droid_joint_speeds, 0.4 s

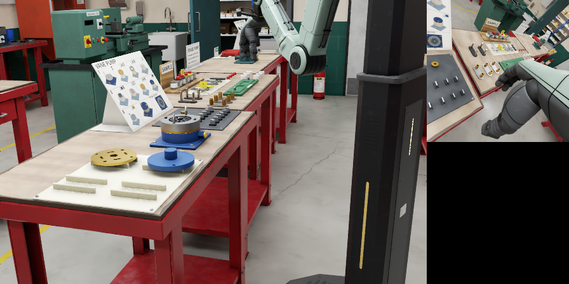R joints 22 11 122 -7 -98 8, 554 -200 257, -1 0 -100, 83 -56 -1, 88, tips 19 2 149, 31 110 150, 8 110 150, -13 49 79. Torso joints 813. Base. Camera -612 1304 490, 64 -70 -30, -74 -67 -2

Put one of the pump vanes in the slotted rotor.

[0.01, 0.00, -0.01, 0.00, 0.01, 0.00, 0.23, 0.000, 0.000, 0.000, 0.000, 0.000, 0.000, 0.000, 0.000, 0.000, 0.000, 0.000, 0.000, 0.000, 0.021, 0.001, 0.192]
